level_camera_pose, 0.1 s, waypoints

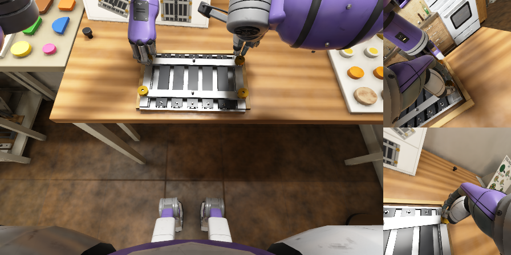R 136 380 375, 0 100 1, 53 -1 85, 0, tips 20 43 120, 23 58 126, 6 56 125, -10 43 55. L -126 385 368, 0 100 0, 10 0 99, 17, tips 20 -30 124, 24 -63 125, 5 -62 125, -10 -43 56. Base. Head 0 69. Camera 435, 0 93 36, 100 0 0
R534595344500600501553499585000t500500500i500500500m500500500r500500500 L468596342500600500510500599017t500500500i500500500m500500500r500500500 B500500500 E500500

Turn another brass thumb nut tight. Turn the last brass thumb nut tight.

R534594343500600500543500590039t495475504i501518501m500516501r500497509 L468596342500600499511501599003t487472488i497514494m501513494r500501500 E500498
